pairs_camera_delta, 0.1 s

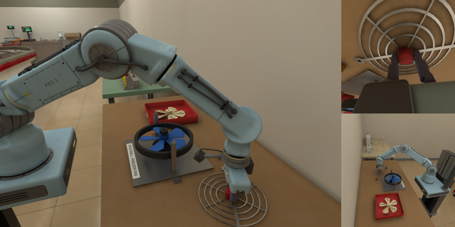R 167 203 535, 2 91 42, -8 42 -90, 30. Base. Camera 429, -2 -91 -41

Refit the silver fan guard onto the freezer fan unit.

position x=+0 y=-20 z=-9 grip=-10 | base forward=+0 left=+0 turn_left=+0.0
